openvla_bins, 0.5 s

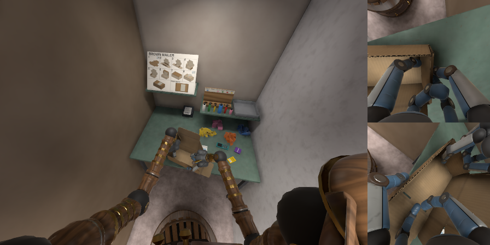R 66 294 987, -58 27 77, 38 -75 54, 136, tips 0 -79 178, -13 0 156, 0 77 178, -45 -1 177. L -96 238 1049, -4 59 81, -95 23 -22, 0, tips 0 17 181, 41 2 184, 0 27 107, -17 2 180. Base. Head -8 47. Camera 972, 0 -68 -74

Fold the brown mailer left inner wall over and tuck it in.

128 128 128 128 128 128 158 128 128 128 128 128 128 128 128 128 128 128 128 127 122 122 121 137 119 0 128 128 128 126 130 129 130 130 126 129 129 128 128 128 128 128 128
